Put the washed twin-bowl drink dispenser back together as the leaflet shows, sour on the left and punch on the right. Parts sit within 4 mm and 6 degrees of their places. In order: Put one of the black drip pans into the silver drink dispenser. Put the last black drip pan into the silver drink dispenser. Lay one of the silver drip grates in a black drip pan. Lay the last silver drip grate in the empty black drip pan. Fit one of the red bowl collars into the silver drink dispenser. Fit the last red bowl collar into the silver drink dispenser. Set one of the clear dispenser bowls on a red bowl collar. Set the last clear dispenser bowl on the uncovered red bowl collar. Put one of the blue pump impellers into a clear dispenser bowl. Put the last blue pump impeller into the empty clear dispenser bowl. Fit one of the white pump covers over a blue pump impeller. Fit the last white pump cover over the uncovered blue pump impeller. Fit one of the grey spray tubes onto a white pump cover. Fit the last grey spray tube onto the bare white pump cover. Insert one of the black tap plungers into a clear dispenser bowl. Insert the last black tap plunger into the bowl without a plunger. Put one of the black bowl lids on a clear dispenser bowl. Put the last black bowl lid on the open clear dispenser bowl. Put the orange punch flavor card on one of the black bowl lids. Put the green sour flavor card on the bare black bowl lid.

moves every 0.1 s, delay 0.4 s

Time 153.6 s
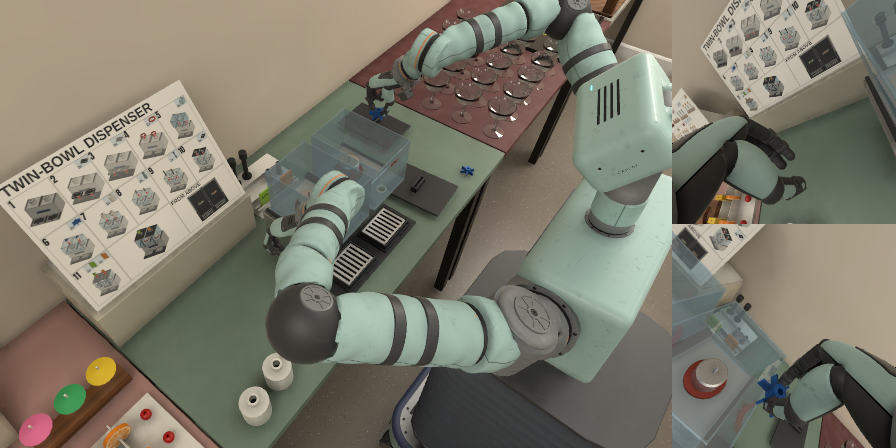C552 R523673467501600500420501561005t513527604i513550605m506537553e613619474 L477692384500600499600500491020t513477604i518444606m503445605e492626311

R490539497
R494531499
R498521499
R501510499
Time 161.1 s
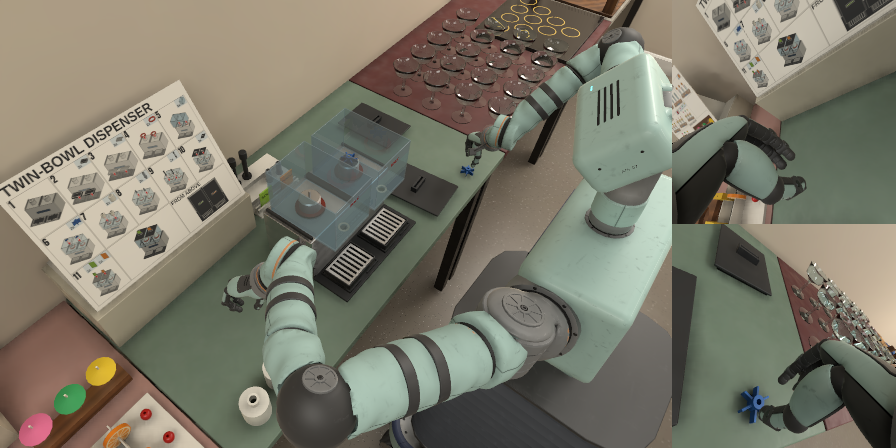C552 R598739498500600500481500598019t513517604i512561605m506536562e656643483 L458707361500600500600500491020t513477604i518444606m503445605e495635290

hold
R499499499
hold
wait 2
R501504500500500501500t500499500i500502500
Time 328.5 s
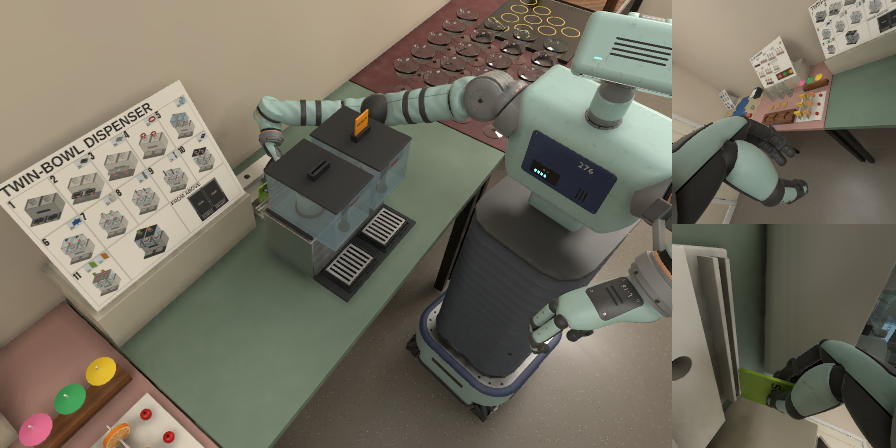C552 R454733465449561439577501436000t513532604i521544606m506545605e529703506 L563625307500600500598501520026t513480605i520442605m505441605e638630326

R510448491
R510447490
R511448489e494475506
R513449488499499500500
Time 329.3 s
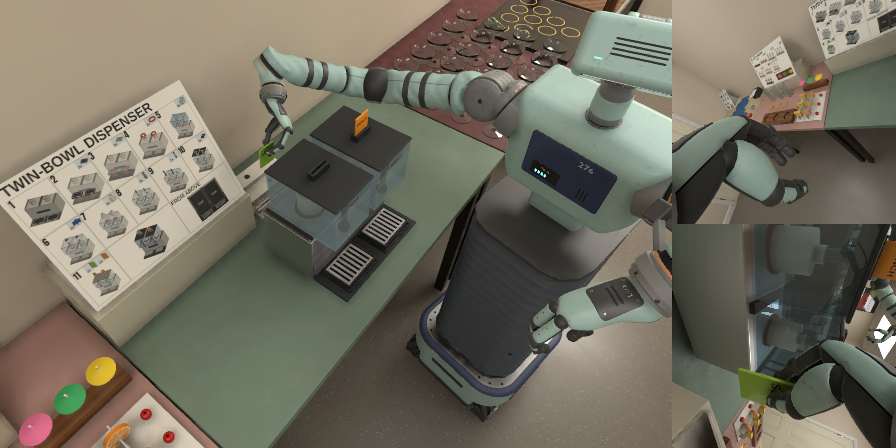C552 R461692457450562439578501437000t513532604i521544606m506545605e528689516 L563625307500600500598500520026t513480605i520442605m505441605e638630326

R525466477499499500500
R526475476
R527485475
R529493474
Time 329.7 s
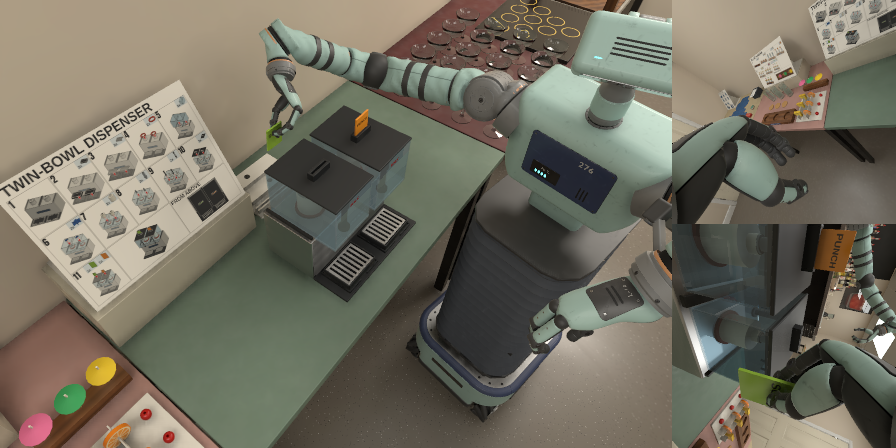C552 R468671450450562439578501437000t513532604i521544606m506545605e527679517 L563625307500600500598500520026t513480605i520442605m505441605e638630326

R530498472499499499500
R530500471
R525500476
R518500484
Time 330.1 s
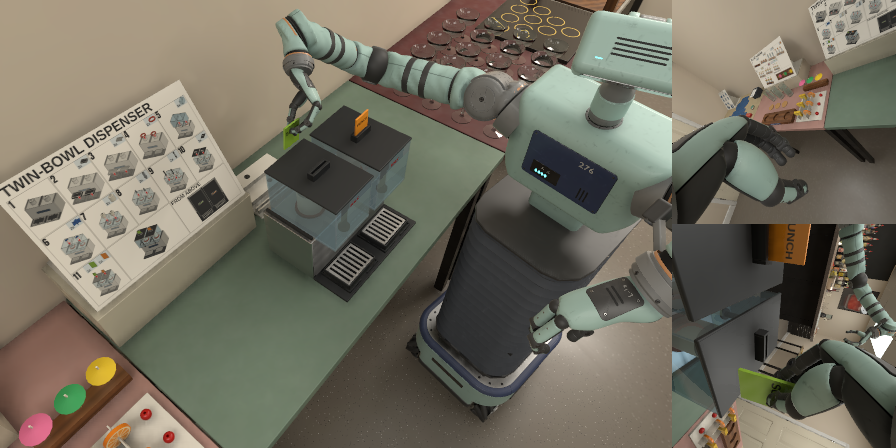C552 R480663439451562439578501438000t513532604i521544606m506545605e526675517 L563625307500600500598501520026t513480605i520442605m505441605e638630326

R510499492
hold
hold
hold
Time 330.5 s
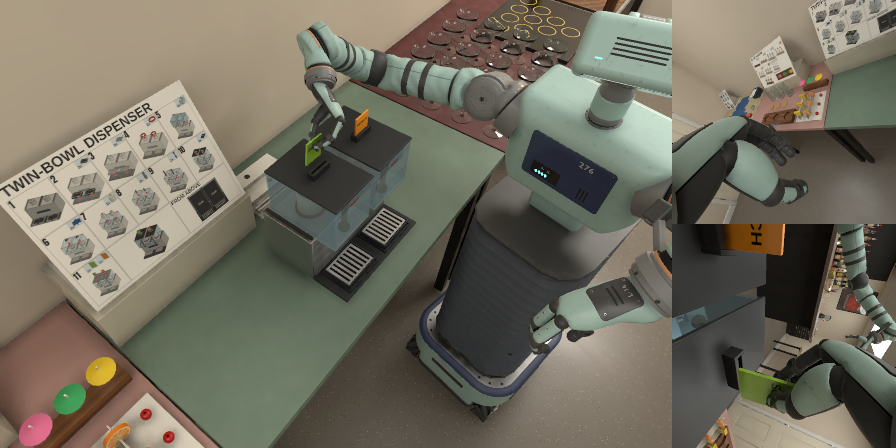C552 R491663428451562438579500438000t513532604i521544606m506545605e525676516 L563625306500600500598501520026t513480605i520442605m505441605e638630326

Rt502512496
hold
R502499500499499498500
R502500500497498496500
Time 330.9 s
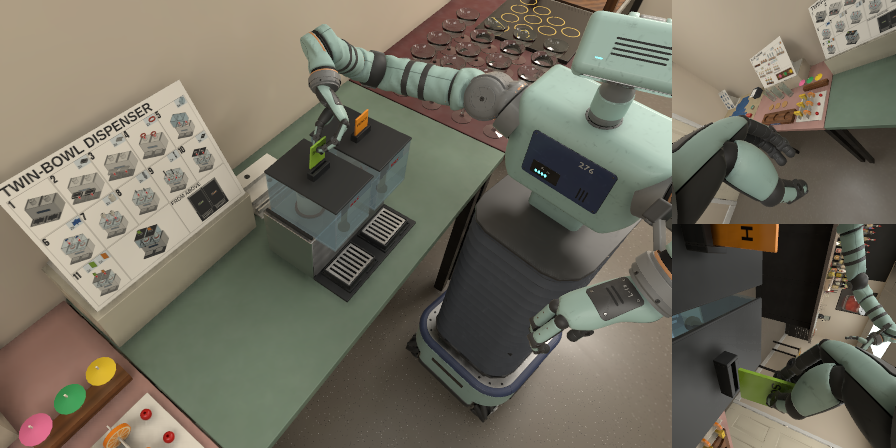C552 R492663426452562438579500438000t513532604i521544606m506545605e525677515 L563625307500600500598501520026t513480605i520442605m505441605e638630326

R501502500497499496500
R501504500498499497500
hold
R502500501
hold
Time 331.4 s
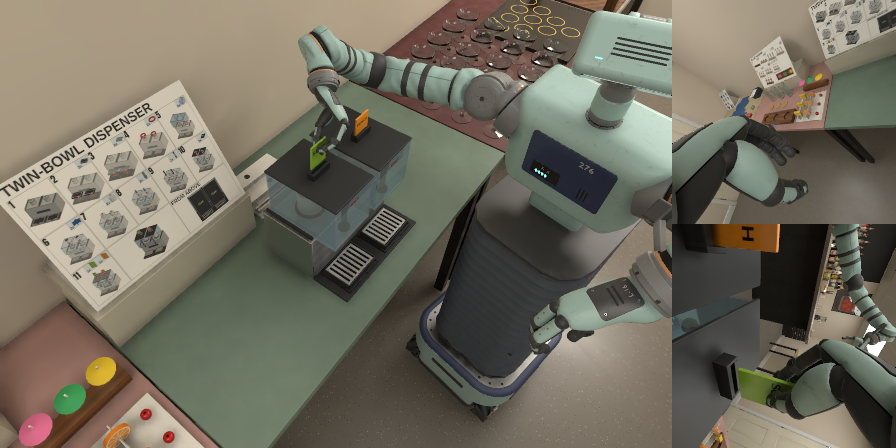C552 R492663426455562436580496440000t513532604i521544606m506545605e525678515 L563625306499600500598501520026t513480605i520442605m505441605e638630326

R502498500
hold
hold
R502498500500501499500
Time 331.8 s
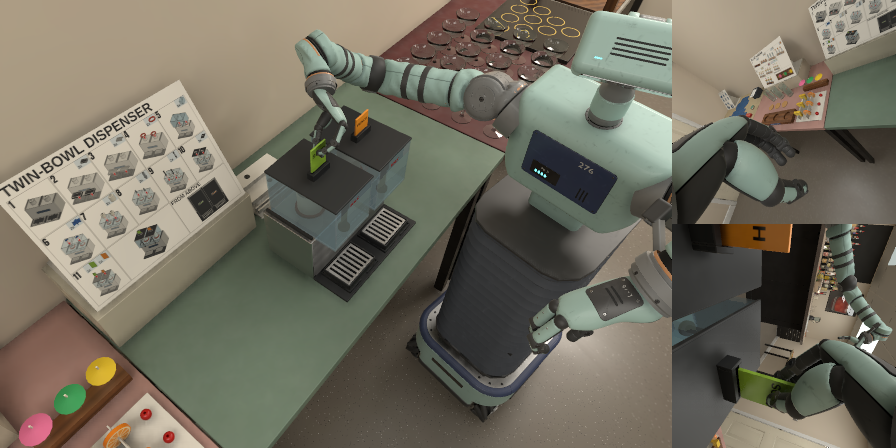C552 R492665426457562434580493441000t513532604i521544606m506545605e525680515 L563625307500600500598501520026t513480605i520442605m505441605e638630326

R502500500
R502503500
R502504500
R502504500
R502504500
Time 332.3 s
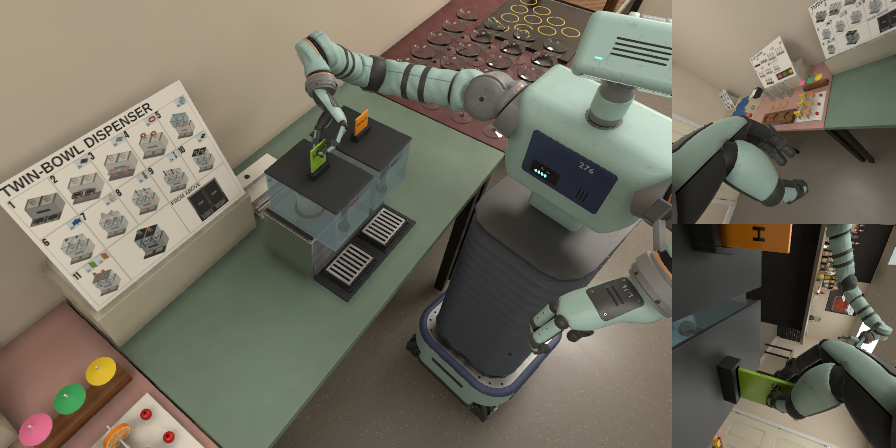C552 R492665426457562435580492440000t513532604i521544606m506545605e525680515 L563625306500600500598501520026t513480605i520442605m505441605e638630326

R501503500
R501503500
R502503501
R502501501
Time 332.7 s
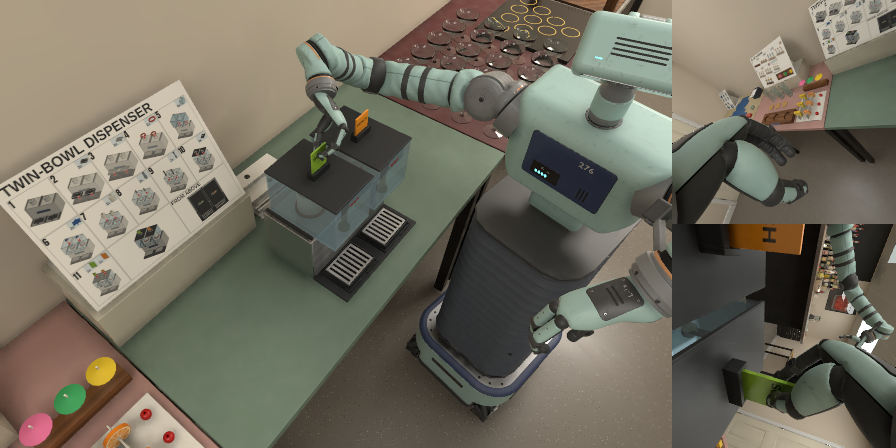C552 R492667426457562435580492440000t513532604i521544606m506545605e526681515 L563625307500600500598501520026t513480605i520442605m505441605e638630326

hold
hold
Rt501506498i499497499m500498499
Rt499500500i500499500m500499500
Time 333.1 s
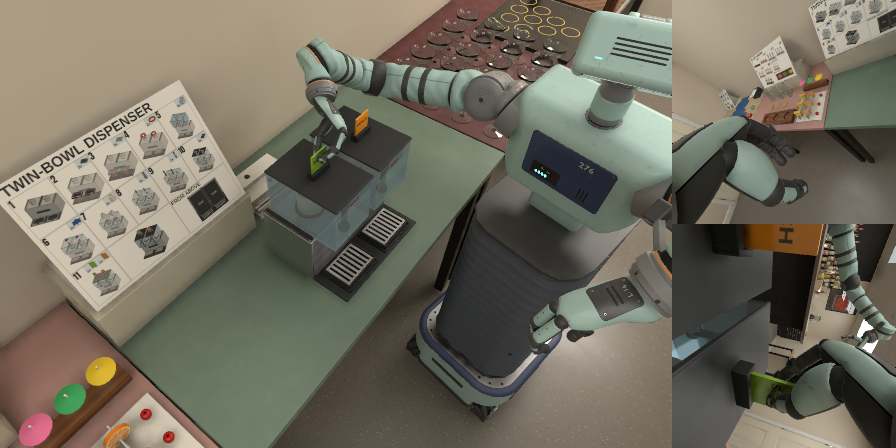C552 R492669426457562435580492440000t513532604i521543606m506545605e526683515 L563625306500600500598501520026t513480605i520442605m505441605e638630326

Rt500499500i500501500m500501500
Rt500499500i500502500m500502500
Rt500498499i500504500m500502499
Rt500498500m500503500
Rt500492500i500510500m500508500
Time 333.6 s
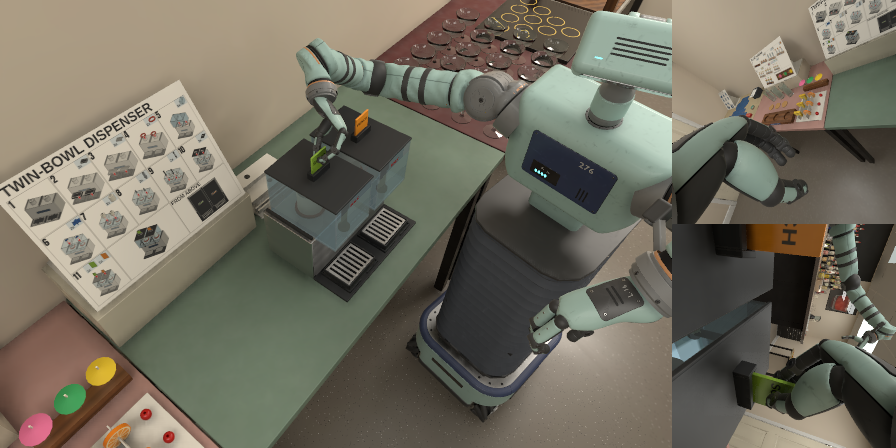C552 R492670426457562435580492440002t512531605i521544606m506545605e526683515 L563625306500600500598501520026t513480605i520442605m505441605e638630326

Rt500487500i500514499m500513500
Rt500483500i500516499m500517500
Ri499513500m500513500
Rt500493500
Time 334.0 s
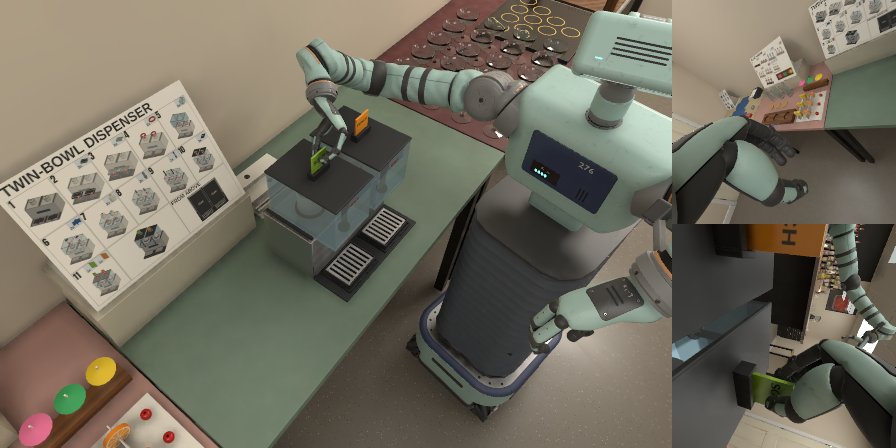C552 R492669426457562435580492440007t512529604i521548606m506548605e526683515 L563625307500600500598501520026t513480605i520442605m505441605e638630326

hold
hold
hold
hold
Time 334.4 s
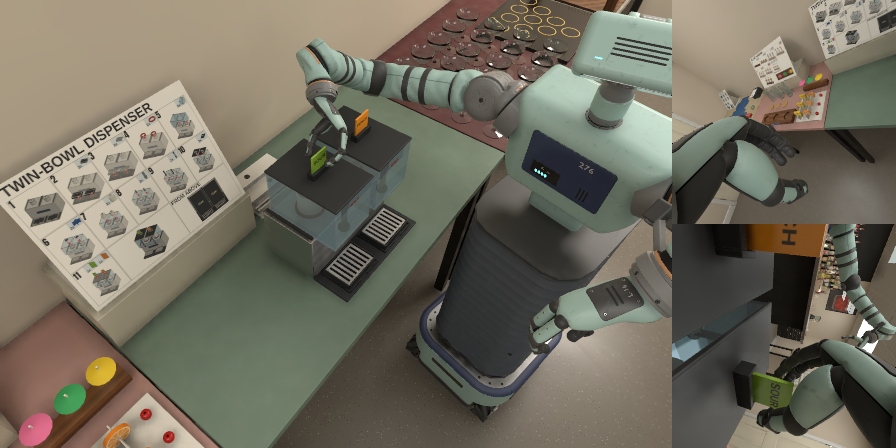C552 R492669426457562435580492440041t512512604i520565605m506566605e526683515 L563625307500600500598501520026t513480605i520442605m505441605e638630326

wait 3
R502495500
R502487500
R502481500
R502478501
R502474504501502500500
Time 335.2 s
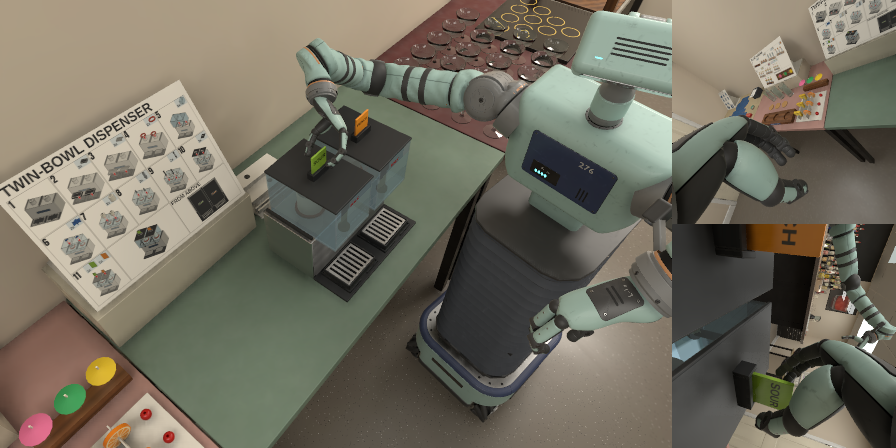C552 R492669426457562435580492440044t512511604i520567606m506567605e526683515 L563625307500600500598501520026t513480605i520442605m505441605e638630326

R503469510502504500500
R506466518502506500500
R508466528503508500500
R509469536505509500500
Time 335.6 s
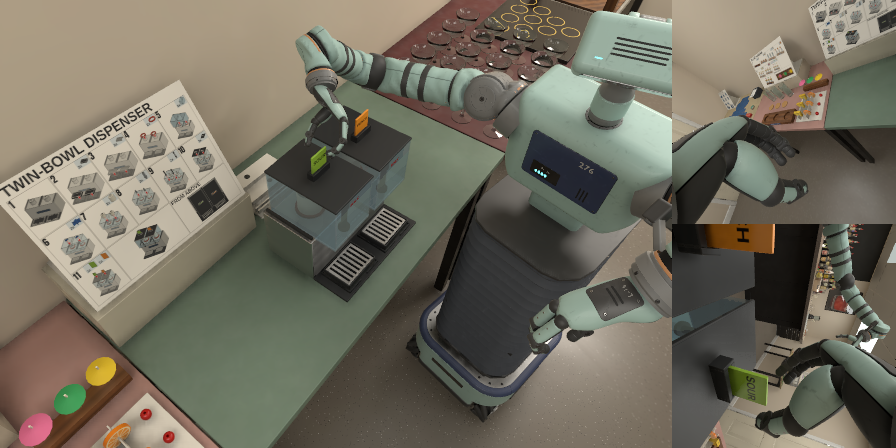C552 R492661427457563435579492440044t512511604i520567606m506567605e525678515 L563625306500600500598501520026t513480605i520442605m505441605e638630326

R511472541505510500500
R511475542505510499500
R509477540504508499500
R508481534503506499500
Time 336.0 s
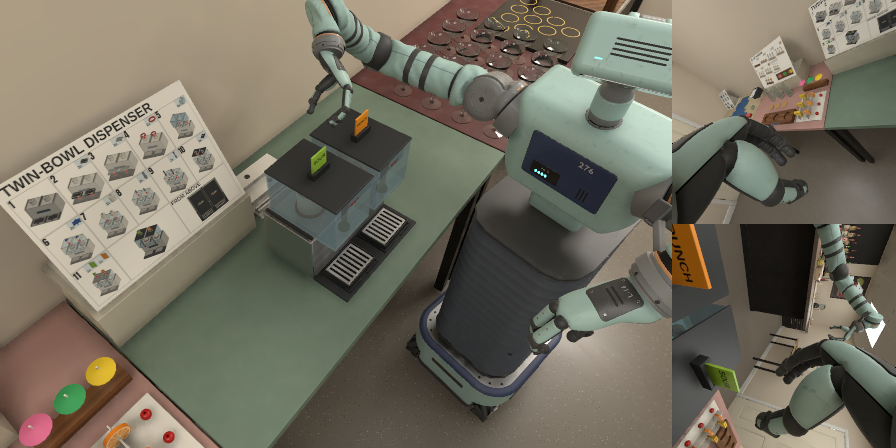C552 R494647437451566443572495431044t512511604i520567606m506567605e527667519 L563625306500600500598501520026t513480605i520442605m505441605e638630326

R506486525503504499500
R504491515
R503496506501501500500
hold
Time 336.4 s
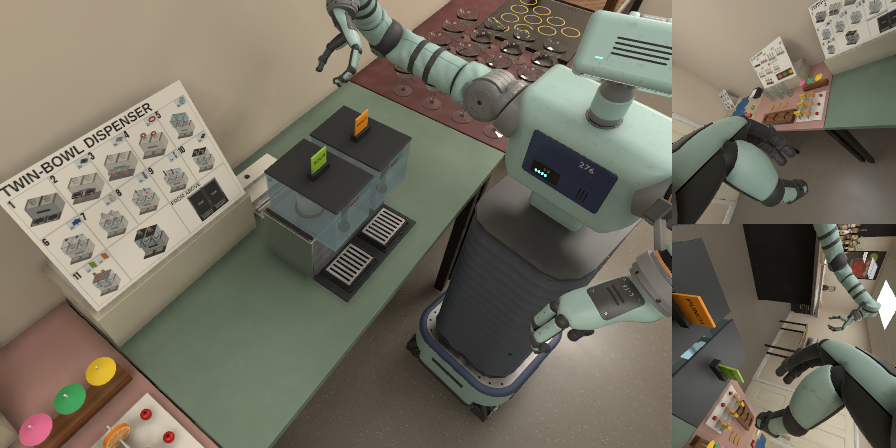C552 R498637455444569454563499422044t512511604i520567606m506567605e533662526 L563625307499600500598501520026t513480605i520442605m505441605e638630326

hold
hold
hold
hold
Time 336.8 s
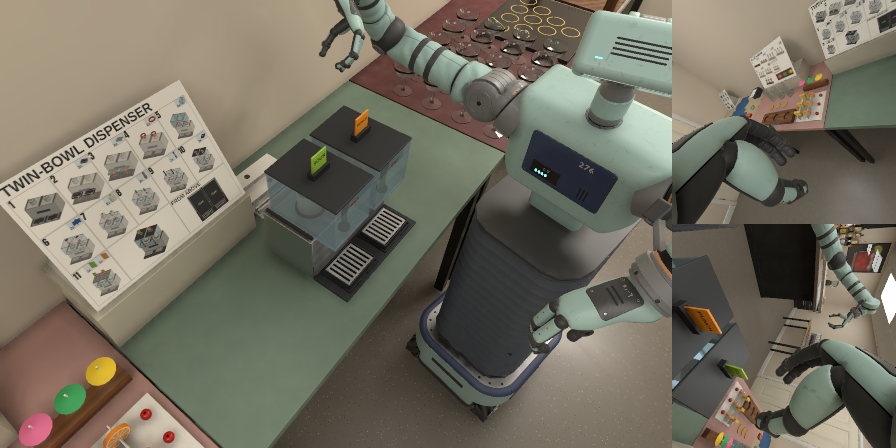C552 R499635460444571457560500420044t512511604i520567606m506567605e534660528 L563625307500600500598501520026t513480605i520442605m505441605e638630326

hold
R503499500
hold
R502498500
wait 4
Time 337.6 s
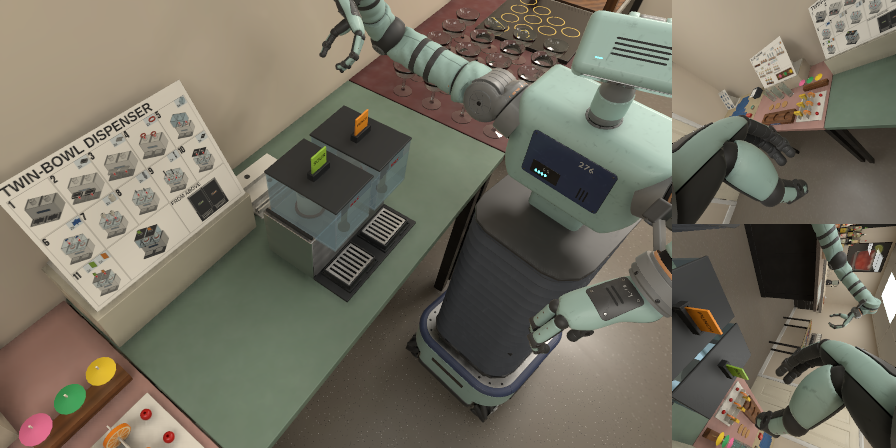C552 R499635460444571457560500420044t512511604i520567606m506567605e534661528 L563625307500600500598501520026t513480605i520442605m505441605e638630326

hold
hold
hold
hold
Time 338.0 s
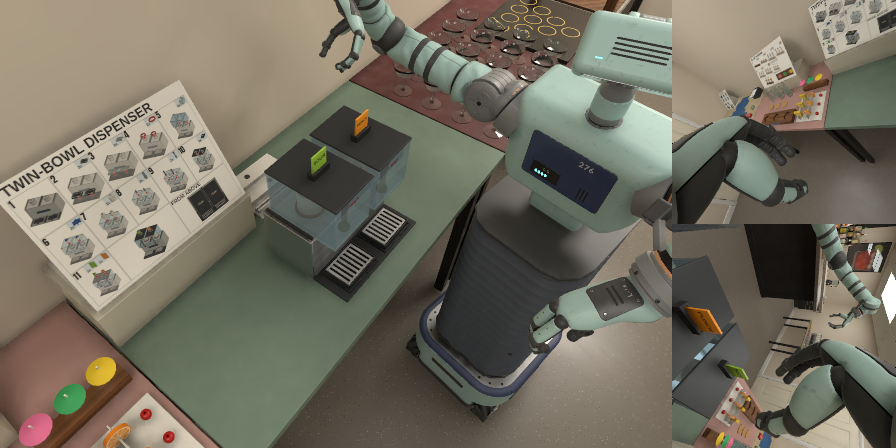C552 R499635460444571457560500420044t512511604i520567606m506567605e534661528 L563625307500600500598501520026t513480605i520442605m505441605e638630326

hold
hold
hold
hold
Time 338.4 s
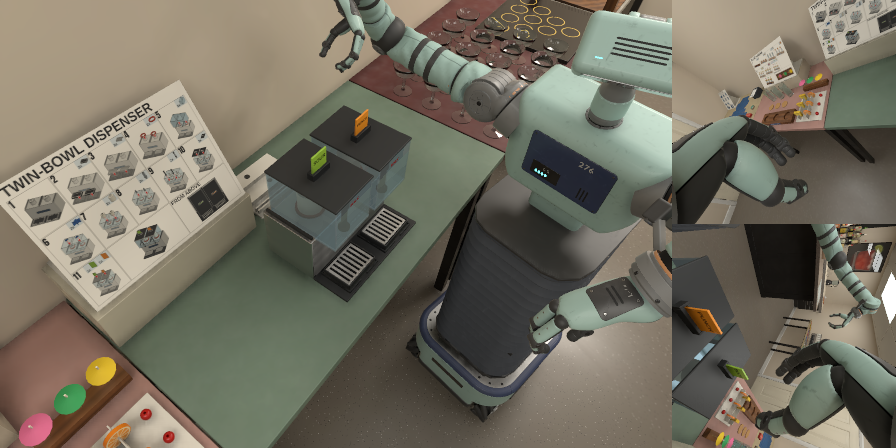C552 R499635460444571457560500420044t512511604i520567606m506567605e534661528 L563625307500600500598501520026t513480605i520442605m505441605e638630326

done
